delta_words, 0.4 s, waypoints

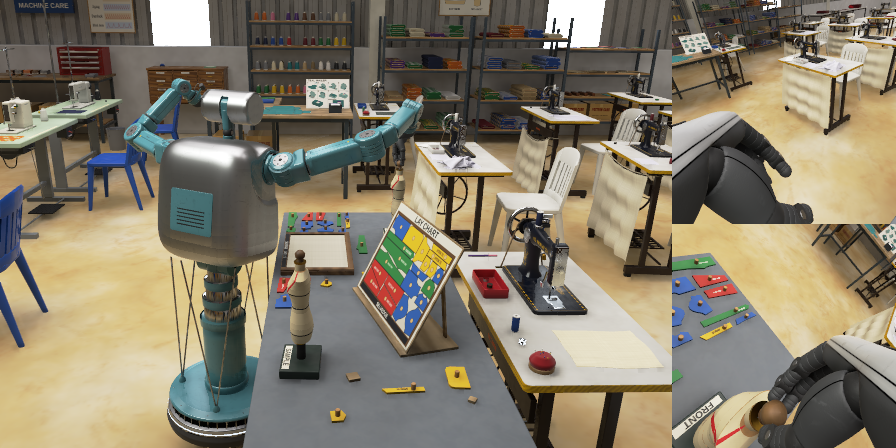R 254 538 2267, 4 98 -20, -21 20 96, 20, tips 14 27 124, 24 61 125, 6 62 124. L -504 444 2633, 55 82 -16, -27 0 -96, 19, tips 15 -23 124, 16 -71 125, 7 -43 74. Base. Camera 854, 0 33 94, 100 -1 0

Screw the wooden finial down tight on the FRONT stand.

R right 2 tipaway 1 cw 51 close 16t502508498i499496499m500497498 L right 0 open 1t500500500i500501500m500500500 B500500500
